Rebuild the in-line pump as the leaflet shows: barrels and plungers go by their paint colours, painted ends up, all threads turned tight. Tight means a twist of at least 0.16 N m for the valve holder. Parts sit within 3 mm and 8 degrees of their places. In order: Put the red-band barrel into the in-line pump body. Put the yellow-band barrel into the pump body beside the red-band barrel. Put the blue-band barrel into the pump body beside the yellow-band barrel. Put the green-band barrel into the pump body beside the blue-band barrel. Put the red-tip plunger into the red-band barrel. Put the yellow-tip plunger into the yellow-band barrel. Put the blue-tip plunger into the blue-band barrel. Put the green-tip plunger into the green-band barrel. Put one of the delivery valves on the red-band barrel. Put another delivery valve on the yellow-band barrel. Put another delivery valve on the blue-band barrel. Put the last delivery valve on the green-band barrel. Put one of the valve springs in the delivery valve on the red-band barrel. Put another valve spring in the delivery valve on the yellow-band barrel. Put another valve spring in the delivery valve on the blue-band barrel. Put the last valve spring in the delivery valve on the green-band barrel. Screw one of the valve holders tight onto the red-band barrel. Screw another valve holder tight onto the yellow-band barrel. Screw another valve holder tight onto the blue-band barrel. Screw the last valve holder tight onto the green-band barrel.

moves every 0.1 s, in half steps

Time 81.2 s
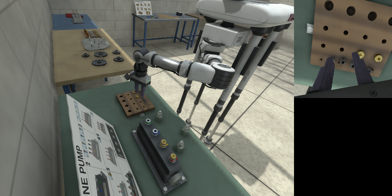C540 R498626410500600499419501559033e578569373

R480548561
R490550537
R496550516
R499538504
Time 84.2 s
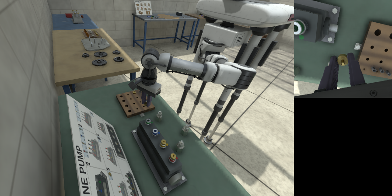C540 R509613371499600500419500559018e598565370

R527474401
R527476401
R524482403
R523488407
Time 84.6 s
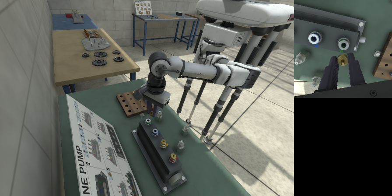C540 R515607349499600500419500559018e601564370

R520502422
R515514442
R508518467
R503518488
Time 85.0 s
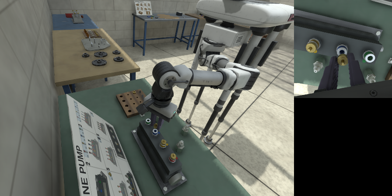C540 R518608337499600499419500559018e601566370

hold
R500504500
hold
hold
R500510502
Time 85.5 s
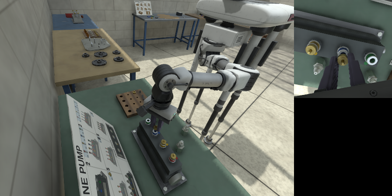C540 R518610336499600499419500559018e601566369

R500520502
R502520502
R502514500
R500508500
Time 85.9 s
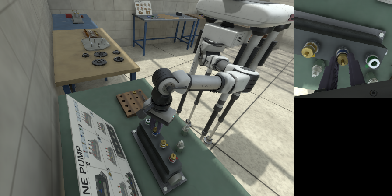C540 R518614336499600499419500559018e601568369

hold
hold
R500500500500500500515
hold
hold
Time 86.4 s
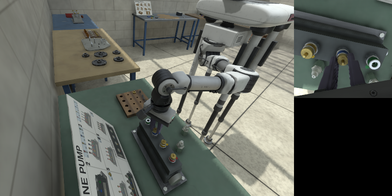C540 R518615336499600499419500559018e601568369

hold
hold
hold
R500498500
R500488500
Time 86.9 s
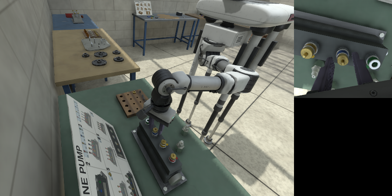C540 R518614336499600499419500559033e601568369

R500476502
R496464516
R490458533
R482468562
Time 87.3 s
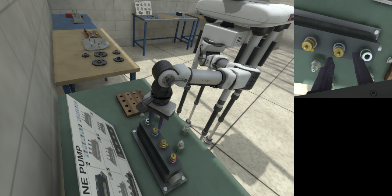C540 R517607340499600499419500559033e601565370

R474484586
R471498598
R469508602
R469516602
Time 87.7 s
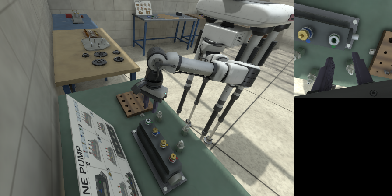C540 R511606360500600499419500559033e599563370

R471520600
R471522600
R471524600
R471528598
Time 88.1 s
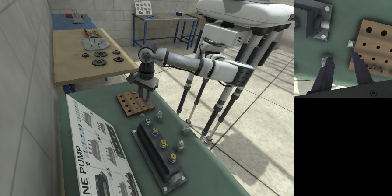C540 R504611382500600499419501559033e593563371

R471530598
R469532598
R472534596
R472538594
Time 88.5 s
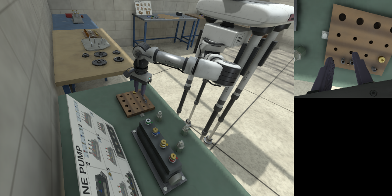C540 R498618403500600499419500559033e582565372

R473540592
R473544592
R474546588
R477548575
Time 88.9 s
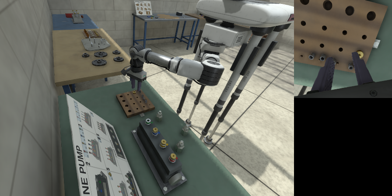C540 R492627421500600499419500559033e568568377

R483550558
R490550535
R497548514
R500536502
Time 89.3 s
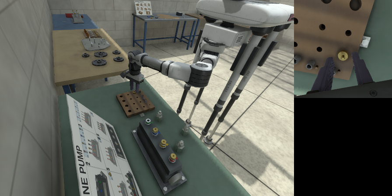C540 R489638431500600499419500559033e561573379

R500524500
R500512500
hold
hold
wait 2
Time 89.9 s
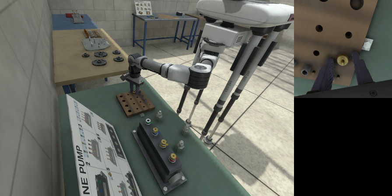C540 R489642431500600499419500559033e561574379

R500500500500500500478
hold
hold
hold
hold
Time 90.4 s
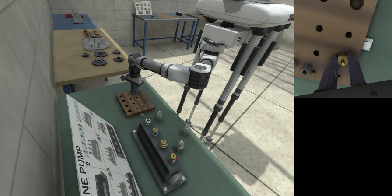C540 R489642431500600499419500559019e561574379

hold
R500494498
R500482498500500500490
R503468488
R509454471
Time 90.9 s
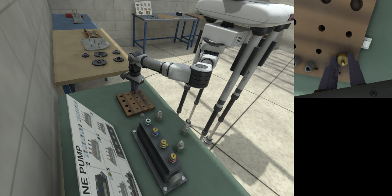C540 R489640431499600499419500559018e562572379

R514446448
R518444428
R521448417
R522452411
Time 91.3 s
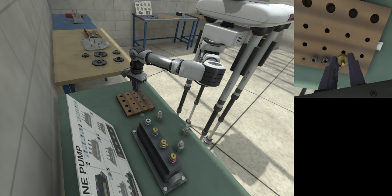C540 R493627416499600499419500559018e573567375

R523456409
R523460407
R525462407
R523464407
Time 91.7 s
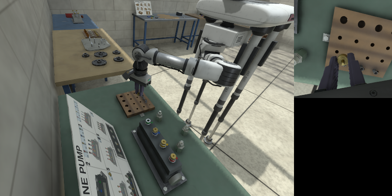C540 R499617396499600500419500559018e585564372

R524466405
R524470405
R524472403500500500500
R524474403
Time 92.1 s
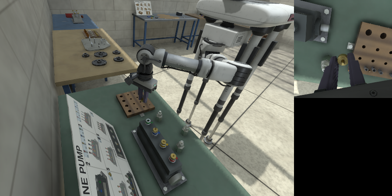C540 R504610375499600500419500559018e593563371

R524480405
R523486407
R521496419
R517508434
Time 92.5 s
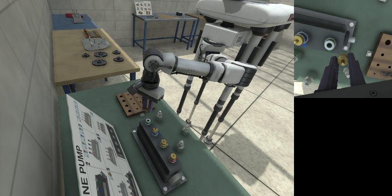C540 R509607355499600500419499559018e597563370

R512516458
R504518481
R501514496
hold
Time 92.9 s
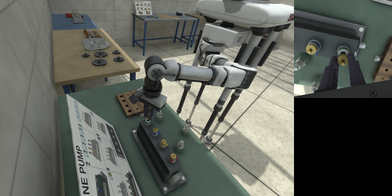C540 R511610350499600499419500559018e598565370

R500502500
hold
hold
R500510502
R500518502
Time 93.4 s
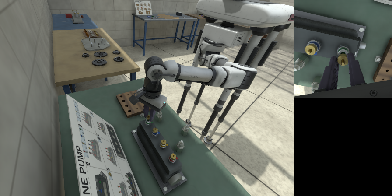C540 R511611350499600499419500559018e598565370

R500520500
R500516500
hold
R500502500
